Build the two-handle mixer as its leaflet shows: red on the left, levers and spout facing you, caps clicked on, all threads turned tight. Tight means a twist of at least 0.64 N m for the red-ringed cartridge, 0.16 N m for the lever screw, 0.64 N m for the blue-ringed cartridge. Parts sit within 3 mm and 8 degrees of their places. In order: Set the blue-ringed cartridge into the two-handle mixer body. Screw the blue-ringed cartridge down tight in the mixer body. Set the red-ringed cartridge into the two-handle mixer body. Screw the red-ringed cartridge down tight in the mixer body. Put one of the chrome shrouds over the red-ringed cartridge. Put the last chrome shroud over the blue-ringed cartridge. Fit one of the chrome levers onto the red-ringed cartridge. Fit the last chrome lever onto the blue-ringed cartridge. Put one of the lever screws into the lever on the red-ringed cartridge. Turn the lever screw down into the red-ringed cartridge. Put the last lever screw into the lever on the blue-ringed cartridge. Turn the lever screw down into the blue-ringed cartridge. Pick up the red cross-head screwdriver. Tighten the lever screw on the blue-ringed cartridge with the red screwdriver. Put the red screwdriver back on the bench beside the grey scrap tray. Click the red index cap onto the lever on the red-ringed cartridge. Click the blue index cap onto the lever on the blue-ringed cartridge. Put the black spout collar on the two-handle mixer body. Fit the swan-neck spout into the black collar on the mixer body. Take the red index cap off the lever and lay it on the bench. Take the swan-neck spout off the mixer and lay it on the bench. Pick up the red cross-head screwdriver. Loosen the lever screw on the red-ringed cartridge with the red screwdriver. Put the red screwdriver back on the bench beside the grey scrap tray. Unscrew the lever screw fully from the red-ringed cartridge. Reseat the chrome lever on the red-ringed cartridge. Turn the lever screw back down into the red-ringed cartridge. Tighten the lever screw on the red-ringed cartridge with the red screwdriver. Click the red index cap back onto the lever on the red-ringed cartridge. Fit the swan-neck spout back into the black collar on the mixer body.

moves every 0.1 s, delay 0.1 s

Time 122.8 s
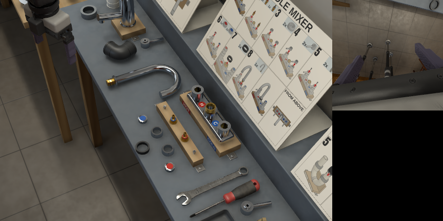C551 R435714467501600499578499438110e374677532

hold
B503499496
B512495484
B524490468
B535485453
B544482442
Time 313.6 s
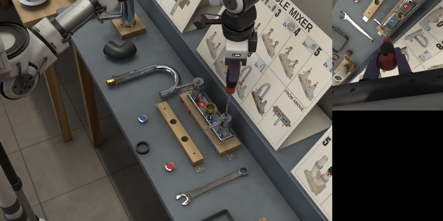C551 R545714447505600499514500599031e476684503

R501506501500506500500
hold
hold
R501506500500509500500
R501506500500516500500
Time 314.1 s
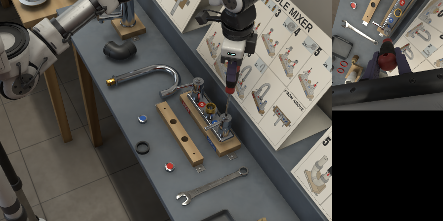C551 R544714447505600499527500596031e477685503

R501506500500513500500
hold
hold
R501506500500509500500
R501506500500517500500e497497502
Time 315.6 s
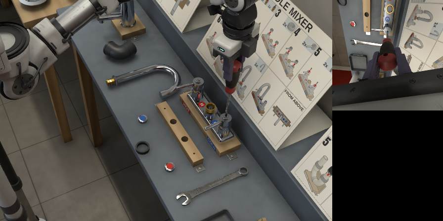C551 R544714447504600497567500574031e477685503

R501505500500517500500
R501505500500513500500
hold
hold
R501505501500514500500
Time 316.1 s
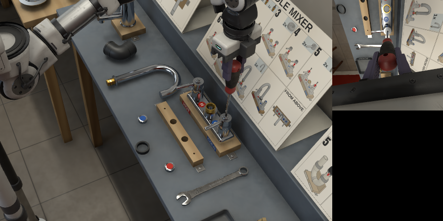C551 R544714447503600497578500562031e477686503

R501505501499526500500e500503502
R501505501499521500500e498501503
R501505500
hold
hold
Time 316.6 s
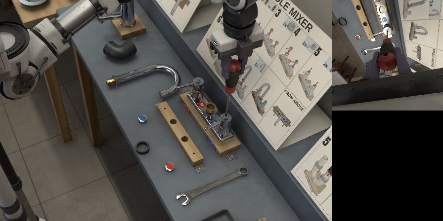C551 R544714447502600495591500541031e477686504

R501505500500514500500
R501505500500525500500
R501505500500520500500
hold
hold
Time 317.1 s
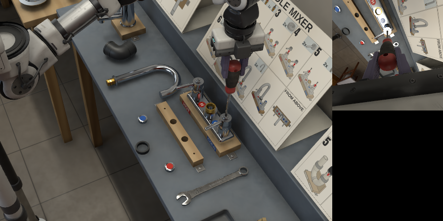C551 R544714447501600496598500520031e478687503

hold
R501505500499510500500e496495502
R501505500499517500500e495493502
R500505500500514500500
R501505500500506500500
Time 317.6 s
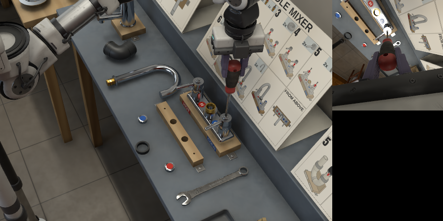C551 R544714447500600495600500507031e477685503

hold
hold
R500505500500514500500
R500505500500526500500
R501505500499521500500
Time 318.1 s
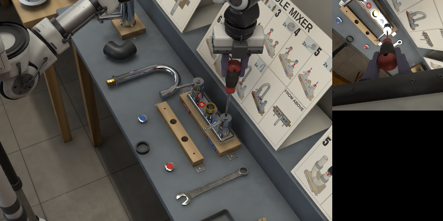C551 R544714447500600495600500497031e477685503

R501505500499509500500
hold
hold
R501503500500498500500
R501499500500495500500
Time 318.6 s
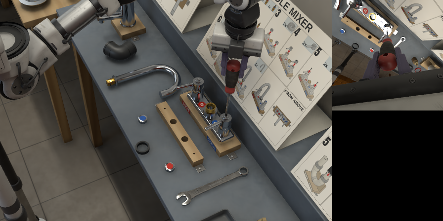C551 R544714447499600495598500480031e477686503

R501491500
R498483496500501499500
R490483481500511499500
R481493464501520499500
R477508454501525499500
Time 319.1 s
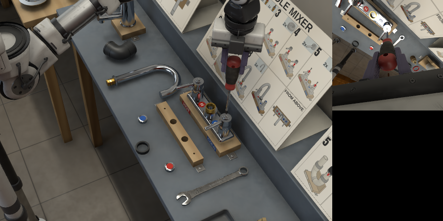C551 R543709444500600495598499478031e478683501

R475519451501526499500
R475526451501527499500
R475528452501527499500
R476529452501527500500
R476529453501527500500e513505478
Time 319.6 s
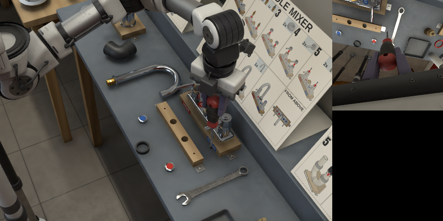C551 R530718419501600498577498436031e484687494

R476530453501527500500e511499476
R477529456501525500500e512503475
R480528461500522500500e513510476
R485526469500519500500
R491522482500513500500
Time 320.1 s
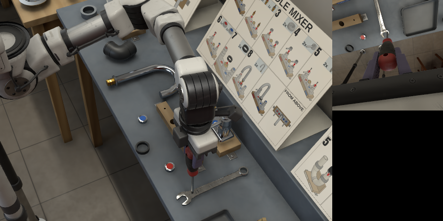C551 R518733396500600500541500409031e491690481

R496517492500508500500
R499510498
hold
hold
hold
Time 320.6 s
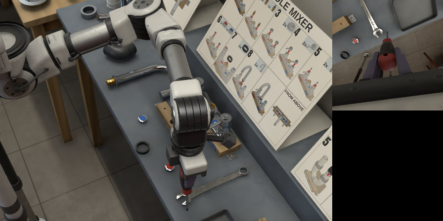C551 R515741391500600500528500404031e493694478

R500505500500500500504
R500510500
R500509500
hold
hold
hold
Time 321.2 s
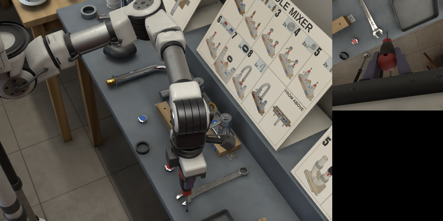C551 R515743391500600500527500404031e493695478

hold
R516505505
R531505510
R539508512
R538512512501500500504
R537516511501500499500
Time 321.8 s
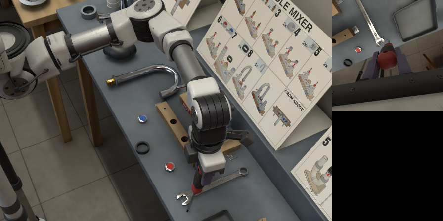C551 R527744394499600499528499404032e493697478

R535519511
R533522510
R532525509
R530527508
R528529508
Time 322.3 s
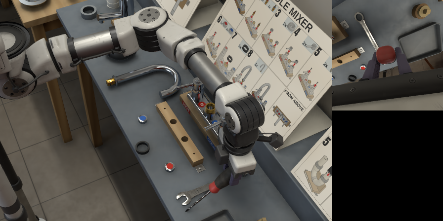C551 R546755400499600500527500404032e496703475

R525531507
R522533506
R518534505500500499500
R516535504
R512533503
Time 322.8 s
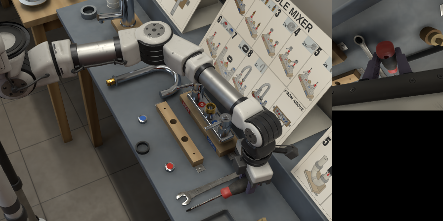C551 R555770403499600500527500404032e497710472

R508530502
R504522501
R503513501
R502506501
hold
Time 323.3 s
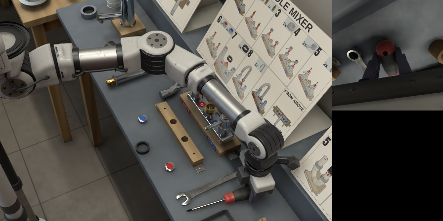C551 R558782403499600500527500404032e498717470

hold
R500500500
R500500500500500499511
hold
hold
hold
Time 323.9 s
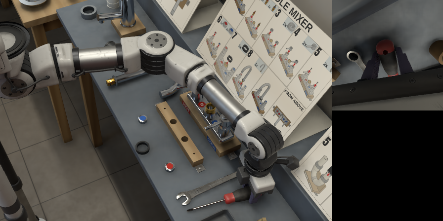C551 R558782403500600500527500404042e497717471

R500497500
R500483500
R496468501500501500500
R482463507500506500500
R465470514500512500500
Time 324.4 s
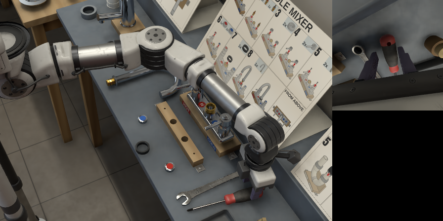C551 R557774404500600500526500403042e497714472

R453482520500514500500
R447492522500514501500
R444499523501514501500
R444502523501515501500
R444504522500515501500
